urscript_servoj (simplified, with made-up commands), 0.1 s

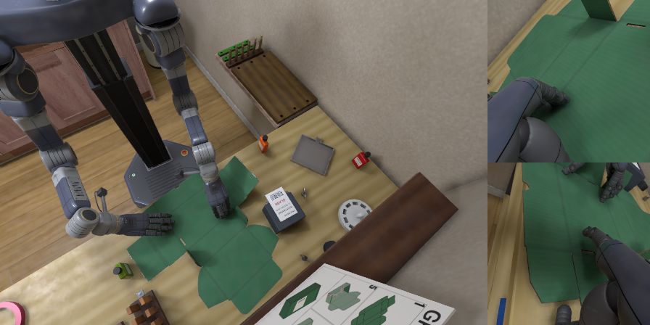R joints 32 19 -38 83 45 -82 -64, 457 -115 6, 0 1 -100, 33 94 1, 96, tips 17 21 106, 27 143 96, 4 153 102, -18 145 98, -38 123 85. L joints 15 9 -23 93 2 -62 1, 507 149 13, 3 0 -100, -99 13 -3, 96, tips 14 14 122, 20 -100 126, 3 -108 123, -12 -104 122, -28 -102 104. Torso joints 658. Base. Camera 755 65 953, -34 27 -90, 49 87 7
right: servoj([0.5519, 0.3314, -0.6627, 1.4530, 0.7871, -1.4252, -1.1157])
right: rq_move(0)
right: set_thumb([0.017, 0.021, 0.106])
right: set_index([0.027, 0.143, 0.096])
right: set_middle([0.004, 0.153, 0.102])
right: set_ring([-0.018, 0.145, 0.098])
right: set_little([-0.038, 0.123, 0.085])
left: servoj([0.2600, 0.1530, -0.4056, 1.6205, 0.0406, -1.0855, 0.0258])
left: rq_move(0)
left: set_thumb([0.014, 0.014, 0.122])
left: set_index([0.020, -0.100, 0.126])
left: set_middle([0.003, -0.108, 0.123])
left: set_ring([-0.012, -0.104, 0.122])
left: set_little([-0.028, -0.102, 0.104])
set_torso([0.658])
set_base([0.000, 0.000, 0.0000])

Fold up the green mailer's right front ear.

right: servoj([0.5386, 0.3275, -0.6660, 1.4177, 0.7851, -1.3893, -1.1283])
right: set_thumb([0.016, 0.022, 0.106])
right: set_index([0.027, 0.143, 0.097])
right: set_middle([0.004, 0.153, 0.103])
left: servoj([0.2635, 0.1368, -0.4050, 1.5667, 0.0474, -1.0507, 0.0125])
left: rq_move(20)
left: set_thumb([0.015, -0.006, 0.127])
left: set_index([0.020, -0.096, 0.127])
left: set_middle([0.004, -0.099, 0.125])
left: set_ring([-0.012, -0.104, 0.121])
left: set_little([-0.028, -0.103, 0.103])
set_torso([0.657])
set_base([0.000, 0.000, -0.0001])
